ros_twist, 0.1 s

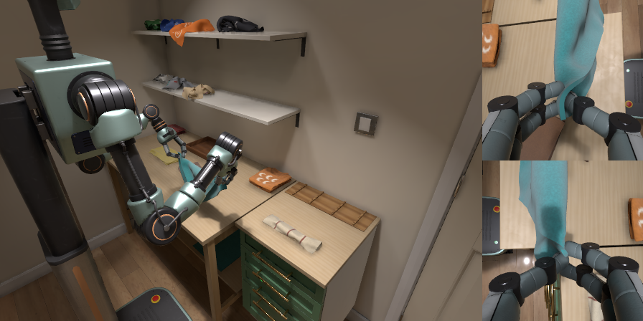R 430 -197 252, 22 43 -87, 97 2 26, 0, tips 0 -2 142, 12 8 146, -12 2 143. L 422 112 252, 24 -49 -84, -96 -2 -26, 0, tips 0 7 143, 12 -6 145, -12 -6 145. Base. Camera -109 -893 816, 59 65 -48, 73 -68 -3

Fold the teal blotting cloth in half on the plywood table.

right_twist: {linear: {x: 0.036, y: 0.007, z: 0.000}, angular: {x: 0.01, y: -0.09, z: 0.18}}
right_gripper: {position: 0.000}
right_thumb: {thumb_x: 0.000, thumb_y: 0.000, thumb_z: 0.000}
right_index: {index_x: 0.000, index_y: 0.000, index_z: 0.000}
right_middle: {middle_x: 0.000, middle_y: 0.000, middle_z: 0.000}
left_twist: {linear: {x: -0.010, y: -0.010, z: 0.000}, angular: {x: -0.01, y: 0.09, z: 0.09}}
left_gripper: {position: 0.000}
left_thumb: {thumb_x: 0.000, thumb_y: 0.000, thumb_z: 0.000}
left_index: {index_x: 0.000, index_y: 0.000, index_z: 0.000}
left_middle: {middle_x: 0.000, middle_y: 0.000, middle_z: 0.000}
cmd_vel: {linear: {x: 0.000, y: 0.000}, angular: {z: 0.00}}
